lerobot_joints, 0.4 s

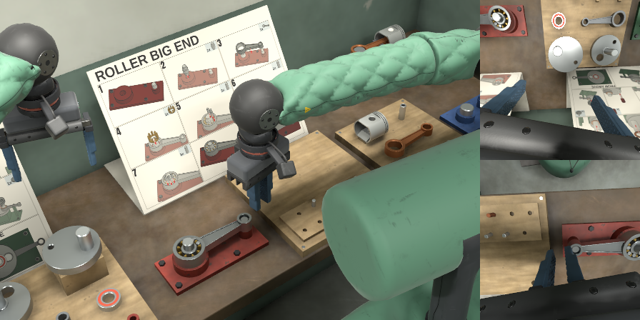R joints 98 26 -81 125 -80 95 -107, 568 98 942, 0 0 -100, -45 89 0, 17. L joints 145 66 -119 120 113 -101 50, 628 429 1084, 2 5 -100, -2 100 5, 110. Torso joints 480. Camera -211 351 1743, 73 -21 -65, -31 -95 -5
{"right_j1.pos": 97.6, "right_j2.pos": 25.6, "right_j3.pos": -80.6, "right_j4.pos": 124.6, "right_j5.pos": -80.2, "right_j6.pos": 94.5, "right_j7.pos": -106.6, "right_grip.pos": 16, "left_j1.pos": 145.1, "left_j2.pos": 66.0, "left_j3.pos": -118.9, "left_j4.pos": 119.6, "left_j5.pos": 112.7, "left_j6.pos": -100.9, "left_j7.pos": 50.4, "left_grip.pos": 100, "t1.pos": 479.8}

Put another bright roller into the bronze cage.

{"right_j1.pos": 96.0, "right_j2.pos": 36.0, "right_j3.pos": -80.2, "right_j4.pos": 129.4, "right_j5.pos": -80.8, "right_j6.pos": 95.0, "right_j7.pos": -123.8, "right_grip.pos": 16, "left_j1.pos": 144.9, "left_j2.pos": 66.2, "left_j3.pos": -119.1, "left_j4.pos": 119.4, "left_j5.pos": 112.6, "left_j6.pos": -100.9, "left_j7.pos": 50.0, "left_grip.pos": 100, "t1.pos": 480.5}
